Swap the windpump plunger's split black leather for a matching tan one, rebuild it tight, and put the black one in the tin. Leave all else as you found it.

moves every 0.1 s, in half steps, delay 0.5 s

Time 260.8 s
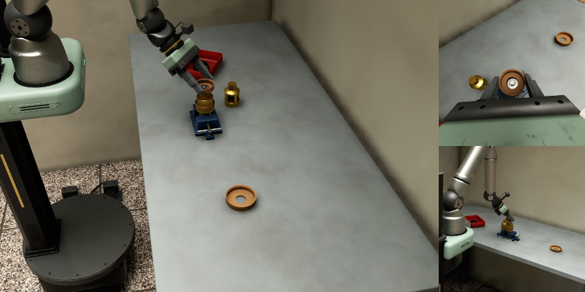C540 R492677523564571471459500409055e427549529

R499512498
R500514500
R500516500
R500514500
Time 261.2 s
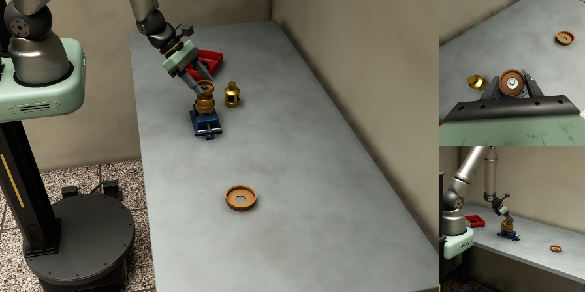C540 R492678523564571471459500409055e429550529

R500508500
hold
hold
hold
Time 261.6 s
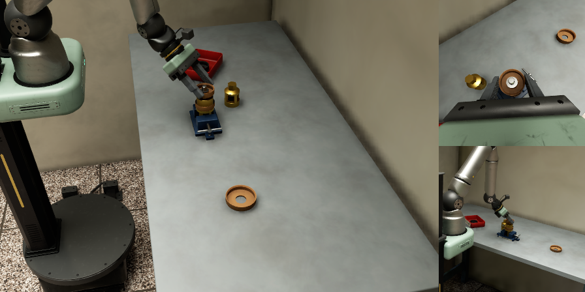C540 R492681523564571471459500409055e432552529

R500500500500500500513
hold
hold
hold
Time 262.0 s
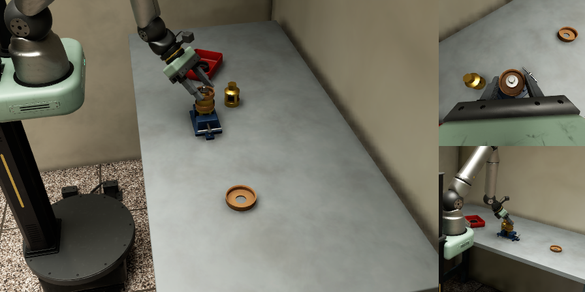C540 R492683523564571471459500409055e434554528

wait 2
R500482500
R500462500501502504500
R501448504504508511500
R508446512506512519500
R516460524509510522500
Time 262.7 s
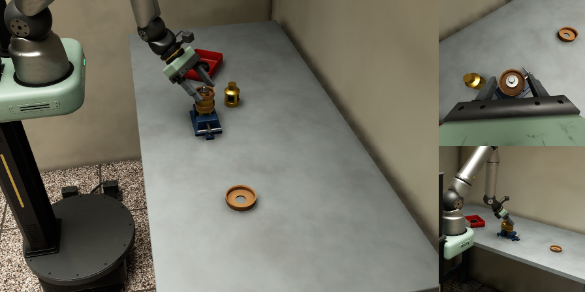C540 R492683523564571471459500409068e434554528

R522478531510508520478
R527494532512508519500e506504505
R527502533513506521500
R525508534511504524500
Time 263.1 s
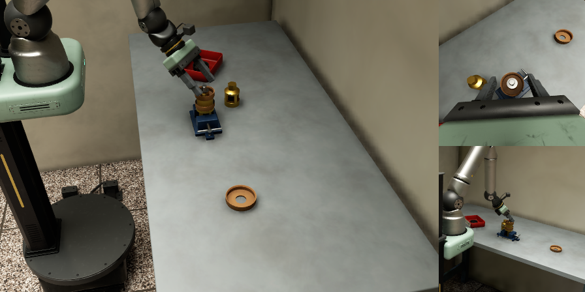C540 R492676523560574470456500410068e425548531

R523514535512500526500
R521518535514496525500
R523518535515492522500
R523518535513490523500
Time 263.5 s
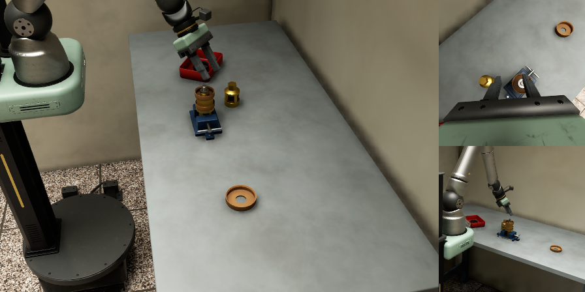C540 R496670529546585473450499413046e420545536

R523522535513486523500
R523528535513482523500
R523532535511480524500
R519536528510482520500
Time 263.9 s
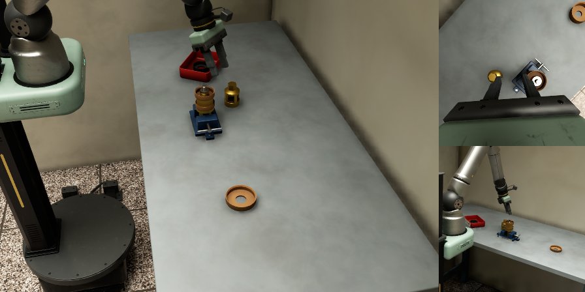C540 R502673537529594481450498413046e428550529

R513538521507484517500
R505532511504490511500
R504522505502494506500
R501510502
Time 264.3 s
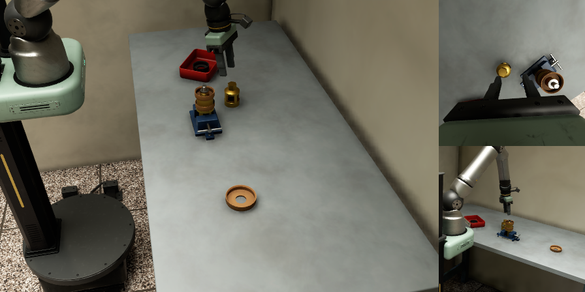C540 R507678545514599493459499409046e439559520

R500504500
hold
hold
hold
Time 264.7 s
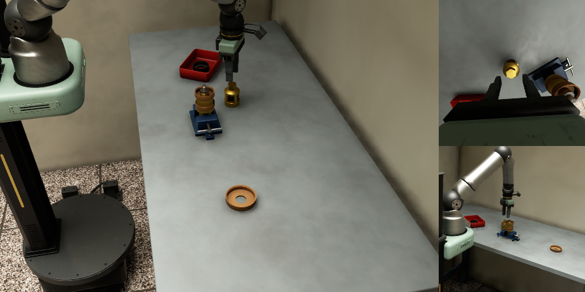C540 R510685550501600499470499404046e448570516

hold
hold
R500514500
R500528500
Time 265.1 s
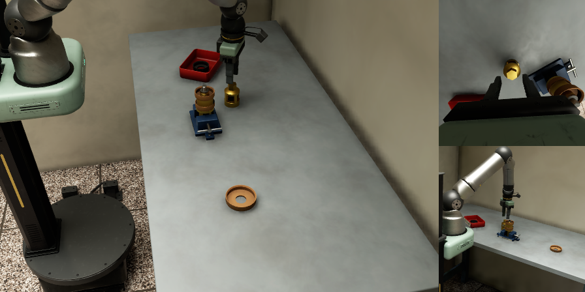C540 R510687550500600499471500404046e449571516

R500534500503500501500
R500532500
R500524500
R500514500
hold
R500502500
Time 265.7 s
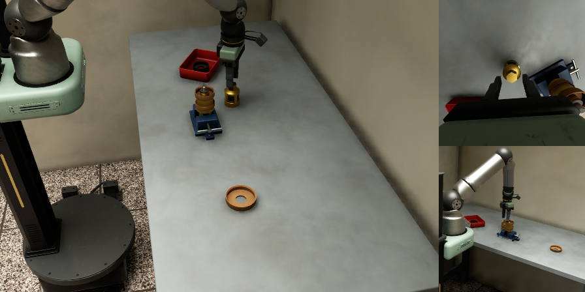C540 R510691550500600500471500404046e450572516

R500500500500500500460
R500500500500500500460
R500500500500500500460
hold
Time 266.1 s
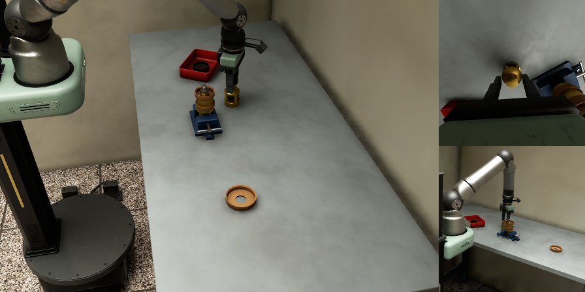C540 R510695550500600501471500404046e453576516

hold
hold
R500480500
R497454499500498500500
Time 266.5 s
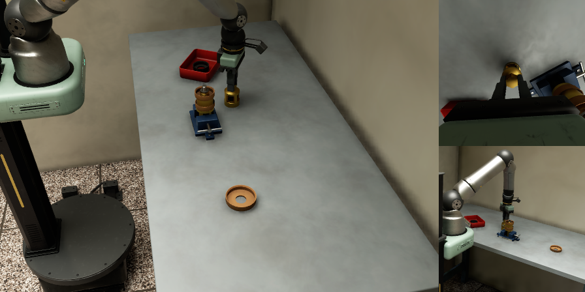C540 R510695550500600501471500404024e453576516

R496420495499492498500
R492398488500486500500
R482392476500484500500
R472400465500482500500
R459418448500482500500
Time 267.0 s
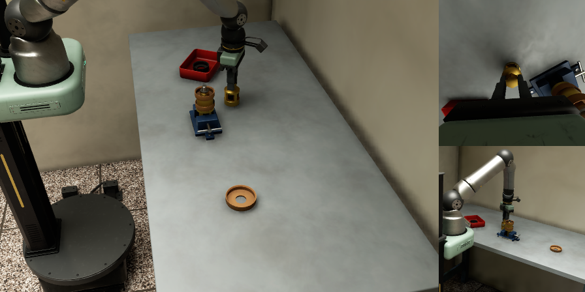C540 R510693550500600500472500404024e452575516

R448436432500482500500
R438456423500482500500
R438476423500484500500
R454502441501490502500
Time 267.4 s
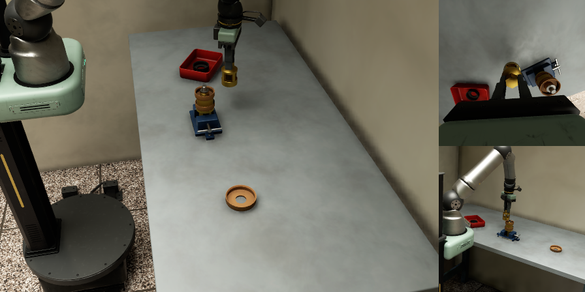C540 R507672546500600500482500402024e442564512

R472522463
R489524485500498500500
R496516495
hold
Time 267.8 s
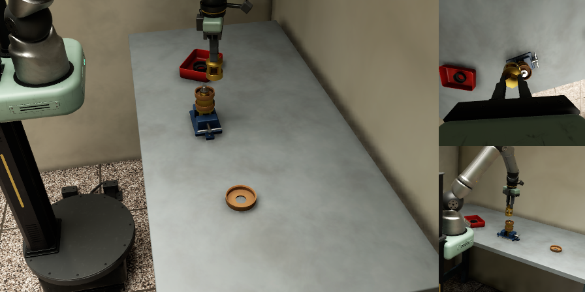C540 R495660531500600500495500400024e426553506

R501502502
hold
R500498500
hold
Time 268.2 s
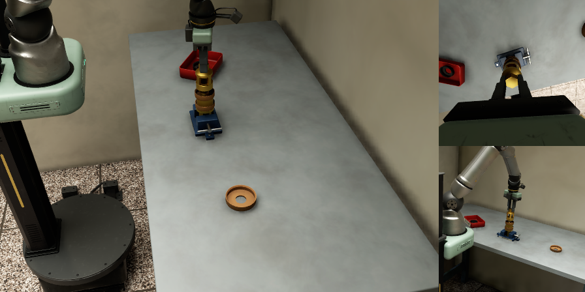C540 R490663524500600500499500400024e420551502

hold
hold
R500498500
R500502500
R500504500
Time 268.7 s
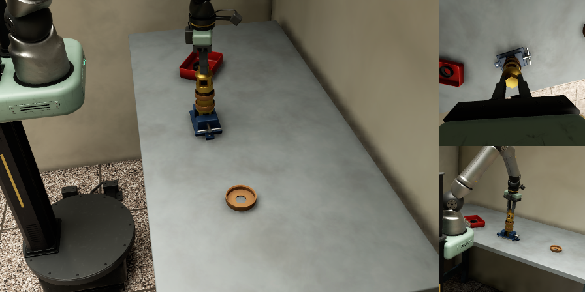C540 R490664524500600500499500400024e421551502

R501506502
R501504502
R500502500
R499502498
R500504500
R500506500
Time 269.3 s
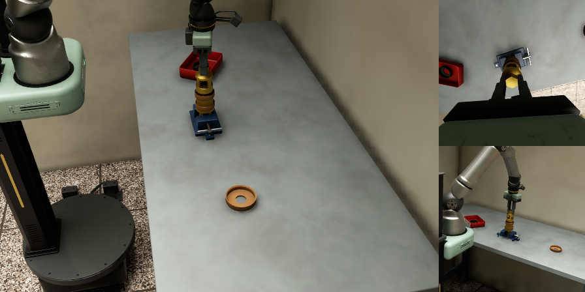C540 R490665524500600500499500400024e421552502

R500506500
R500506500
R500498500500500500500
hold
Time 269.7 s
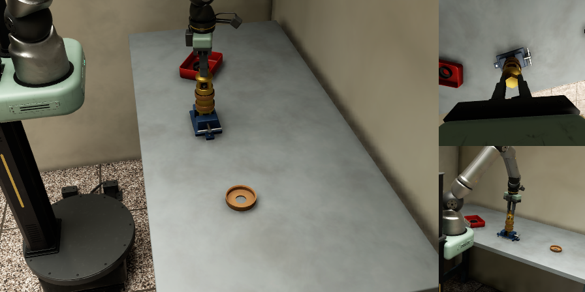C540 R490667524500600500499500400024e422552502

hold
hold
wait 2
R501498502500508500500
R501498502500546500500
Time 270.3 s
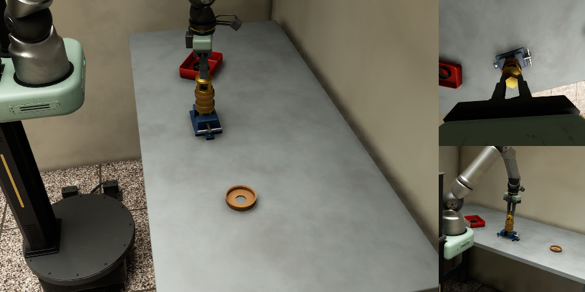C540 R490668524500600500499500400024e423553502

R501498502500588500500
R501498502500606500500
R501498502500610500500
R501498502501612502500
R501498502501610502500
R501498502501610502500
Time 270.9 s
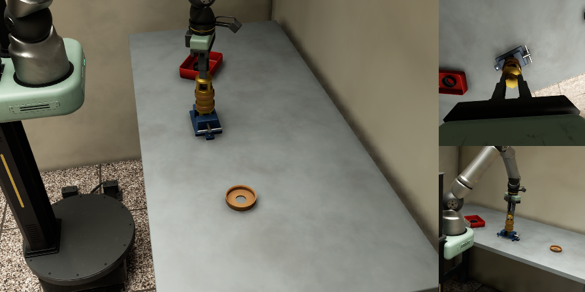C540 R490668524500600500475500403024e423552503

R501498502499610503500
R501498502499610503500
R501498502501610502500
R501498502501610502500
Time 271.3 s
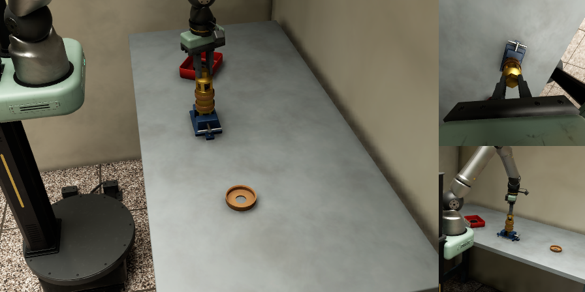C540 R490668524500600500412500453024e423550511

R501498502501610502500
R501498502501612502500
R501498502501612502500
R503498501501610502500
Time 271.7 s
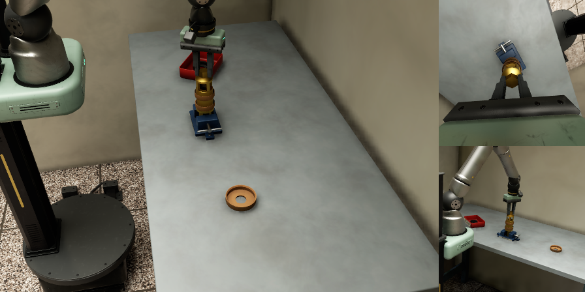C540 R490668524500600500406500534024e423548518

R503498501501610502500
R503498501501610502500
R503498501501610502500
R502498499501610502500
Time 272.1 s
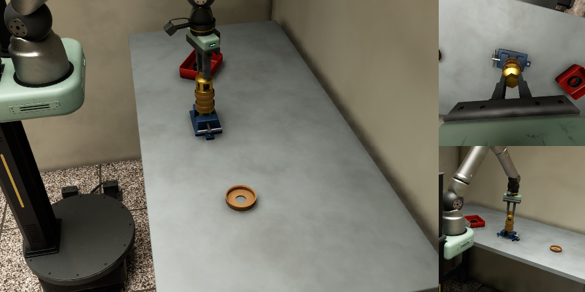C540 R490668524500600500463500593024e424548524

R502498499501612502500
R502498499499612503500
R502498499498610501500
R502498499498610501500
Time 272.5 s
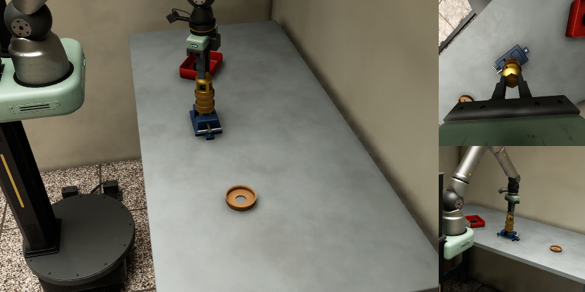C540 R490668524500600500544500590024e424548530

R500498500498610501500
R500498500498610501500
R500498500499610503500
R500498500499610503500
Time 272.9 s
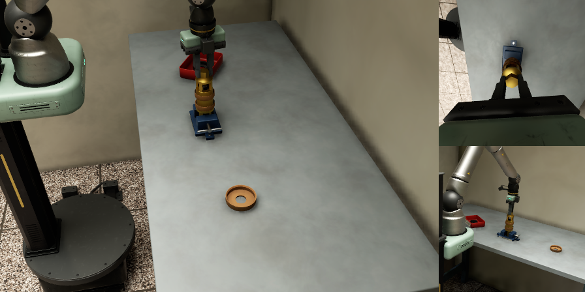C540 R490668524500600501596500527024e425548536

R500498500499610503500
R500498500499610503500e505510530
R500498500500602500500
R500498500500564500500
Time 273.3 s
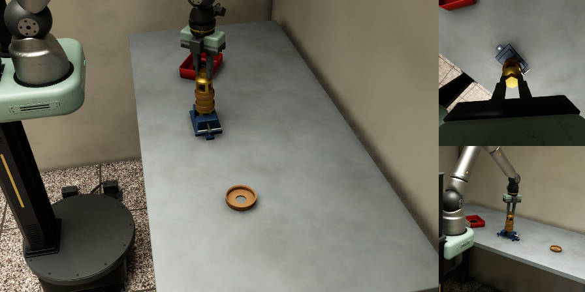C540 R490668524500600501585500447024e425549543

hold
hold
hold
R500500500500500500514
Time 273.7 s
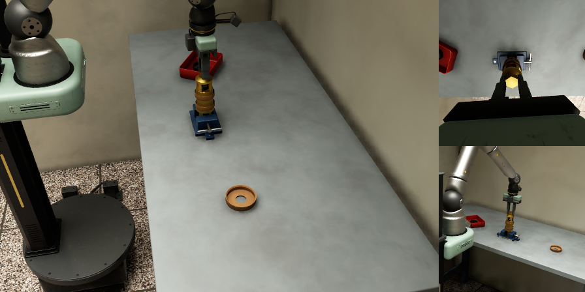C540 R490668524500600500518500402024e426551550

hold
hold
hold
R500500500500474500500
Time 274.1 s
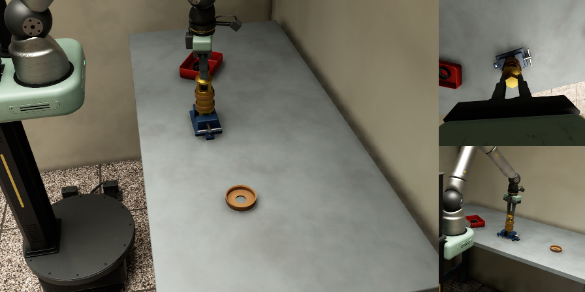C540 R490668524500600500499500400024e427552552

R500500500500430500500
R500500500500400500500
R500500500500392500500
R500498500500392500500
R500498500500390500500
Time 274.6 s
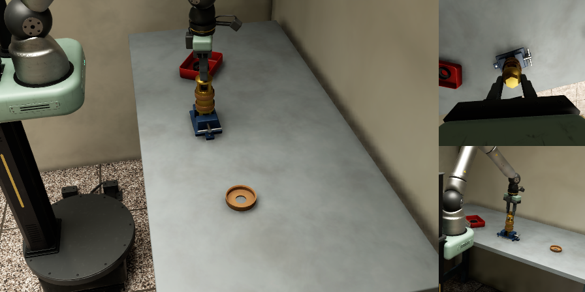C540 R490668524500600500499500400038e427552552

R500500500500390500500
R500500500502390499500
R500500500503390501500
R500500500500390500500
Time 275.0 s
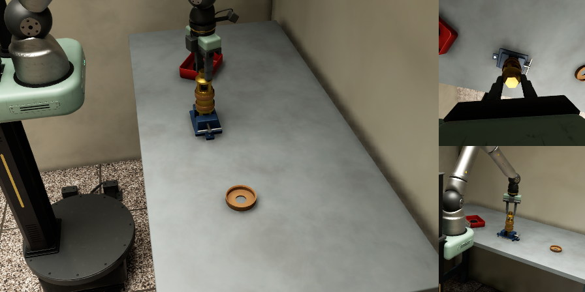C540 R490668524500600500560500420038e426550547

R500500500500390500500
R498500501500390500500
R500500500500390500500
R500500500502390499500
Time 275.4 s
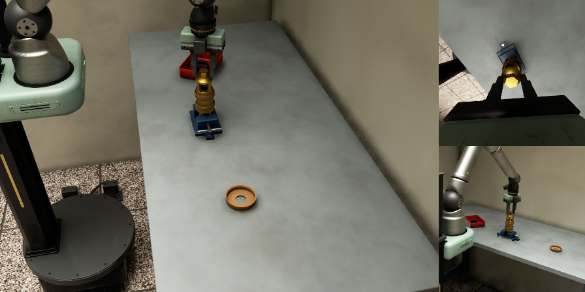C540 R490668524500600500600500491038e425549540

R500500500502390499500
R500500500500390500500
R500498500500390500500
R500500500500390500500
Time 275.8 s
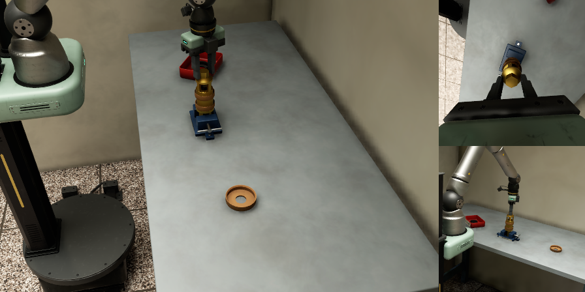C540 R490668524500600500573500568038e425548534

R500500500500390500500
R500500500500390500500
R500500500502390499500
R500500500502392499500
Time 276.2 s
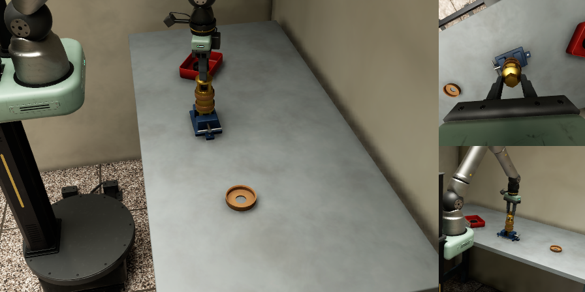C540 R490668524500600500498500600038e424548528

R500500500500392500500
R500500500500390500500
R500500500500390500500
R500500500502390499500
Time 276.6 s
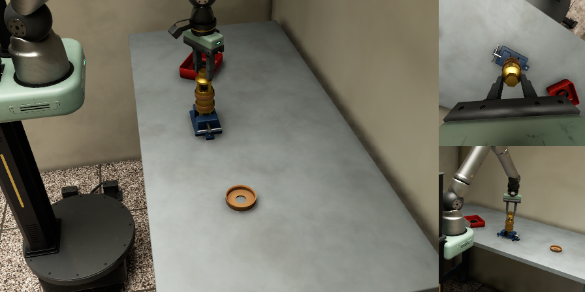C540 R490668524500600500424500565038e424548522

R500500500502390499500
R500500500500390500500e498510459
R500500500500396500500
R500500500502410499500
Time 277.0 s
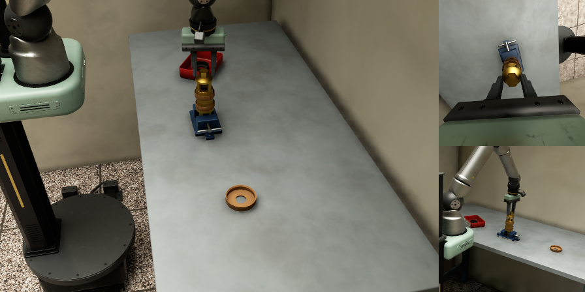C540 R490668524499600500401499488038e424549515

R500500500502430499500
R500500500500452500500
R500500500500472500500
hold
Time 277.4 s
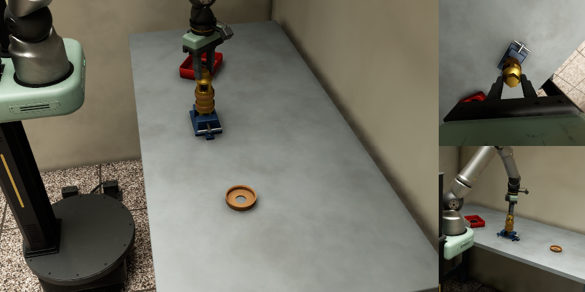C540 R490668524499600500443500418038e423551508

R498500501500498500500
hold
R500500500
R500500500500500500462
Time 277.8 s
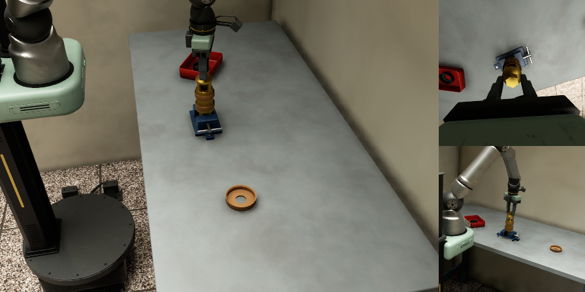C540 R490668524499600500494500400038e423553502

hold
R500500500
hold
R501500502500526500500
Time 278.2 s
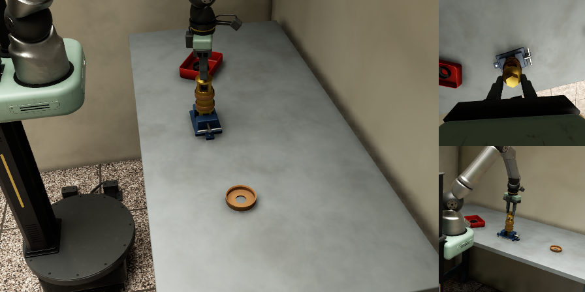C540 R490668524499600500499500400038e423553502

R501500502500570500500
R501500502500600500500
R501500502500610500500
R501500502500610500500
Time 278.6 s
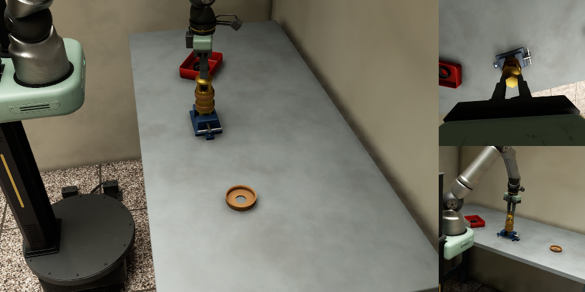C540 R490668524499600500499500400024e423553501

R501500502500610500500
R501500502498610501500
R501500502498610501500
R501500502498610501500
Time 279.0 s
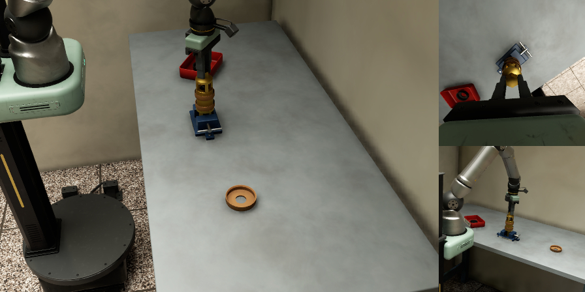C540 R490668524500600500447500415024e423551506

R501500502499610503500
R501500502499612503500
R501500502501612502500
R501500502501610502500
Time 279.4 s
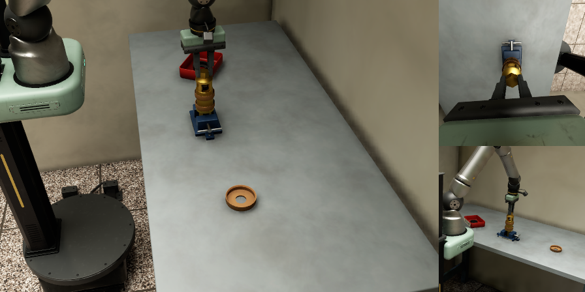C540 R490668524500600500402500483024e423549513

R501500502501610502500
R501500502501610502500
R503500501501610502500
R503500501501610502500
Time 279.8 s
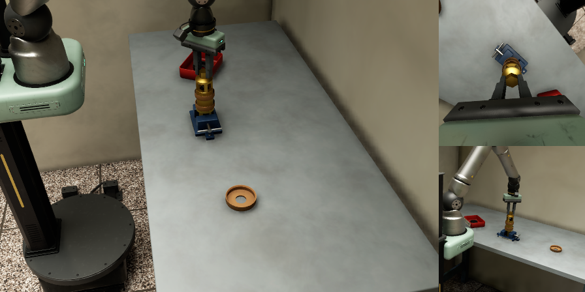C540 R490668524500600500421500562024e423548520

R503500501501610502500
R502500499499610503500
R502500499499610503500
R502500499498610501500
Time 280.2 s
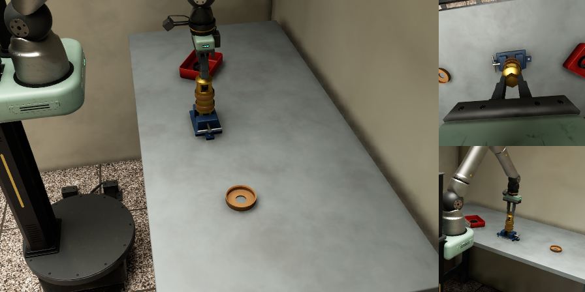C540 R490668524500600500493500600024e424548527

R502500499498612501500
R502500499498610501500
R502500499498610501500
R500500500498610501500
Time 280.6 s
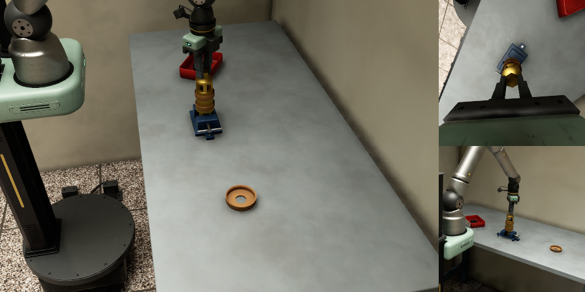C540 R490668524500600500570500572024e424548533

R500500500499610503500
R500500500499610503500
R500500500499610503500
R500500500498610501500
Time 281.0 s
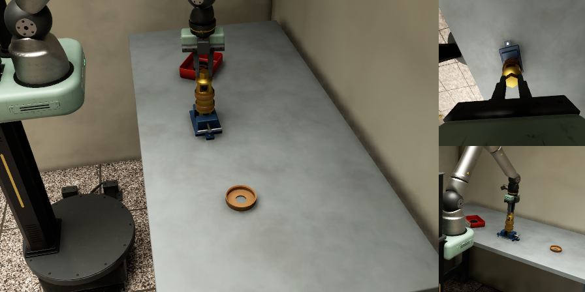C540 R490668524500600501600500496024e425549539

R500500500498610501500e505510530
R500500500498586501500
R500500500500540500500
hold
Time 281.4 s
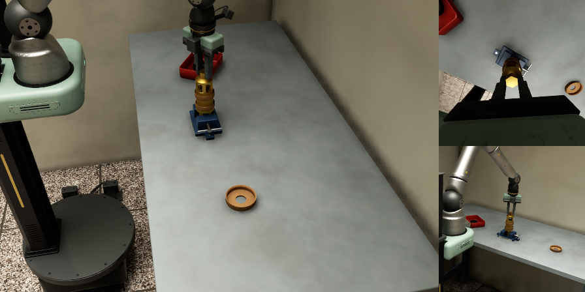C540 R490668524500600500564500423024e426550546

hold
R500500500501500502514
hold
hold
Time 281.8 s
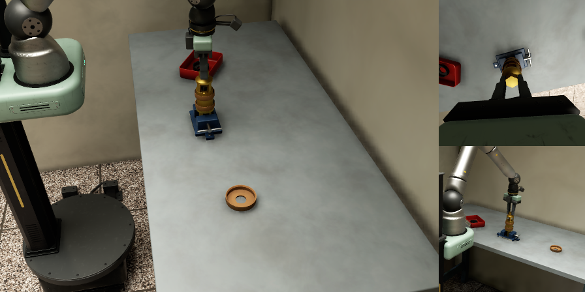C540 R490668524500600500500500400024e427552552

hold
R500500500500492500500
R500500500500454500500
R500500500499412498500
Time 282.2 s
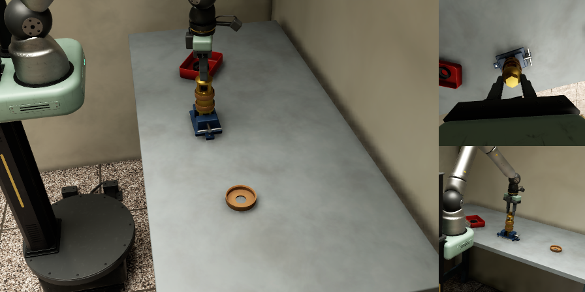C540 R490668524499600501499501400038e427552552

R500500500499394498500
R500500500500390500500
R500500500500390500500
R500500500502390499500
